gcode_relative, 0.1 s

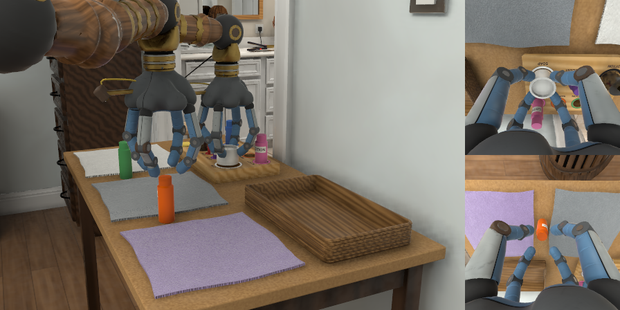R 437 -260 122, 0 0 -100, 70 71 0, 54, tips 0 -37 179, 37 0 179, 0 37 179, -37 0 179. L 668 -46 75, 0 0 -100, -71 70 0, 50, tips 0 35 178, 34 0 178, 0 -35 179, -36 0 179. Base. Camera 161 -1192 408, 40 88 -27, 91 -42 0

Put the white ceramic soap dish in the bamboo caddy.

T2 G91 G1 X0.0 Y-0.1 Z-2.3 A0.0 B0.0 C0.0 S35.2
